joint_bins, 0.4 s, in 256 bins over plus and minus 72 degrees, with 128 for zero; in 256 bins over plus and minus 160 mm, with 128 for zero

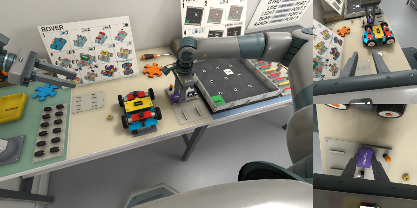R joints 83 49 -96 114 -99 82 -25, 541 -253 26, 0 0 -100, 100 1 0, 43. L joints 92 56 -99 98 -43 54 -67, 612 178 188, 0 -78 -62, -100 0 0, 46. Torso joints 654. Base. Camera 127 -20 585, 57 -17 -80, -27 -96 0

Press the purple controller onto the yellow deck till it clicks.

130 128 129 129 130 130 128 66 128 128 128 128 128 128 128 91 128 128 128 128
